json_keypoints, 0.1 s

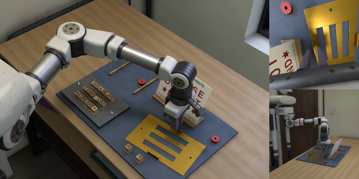R 687 -276 46, 0 0 -100, -100 2 0, 20. Base. Camera -46 -636 1036, 56 41 -72, 59 -81 0
{"arm": {"points": [687.0, -275.5, 165.6, 706.7, -276.2, 45.6, 666.9, -275.3, 45.7]}, "base": [0.0, 0.0, 0.000]}

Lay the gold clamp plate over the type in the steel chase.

{"arm": {"points": [686.8, -275.4, 164.1, 706.5, -276.1, 44.1, 666.7, -275.3, 44.2]}, "base": [0.2, 0.0, 0.000]}
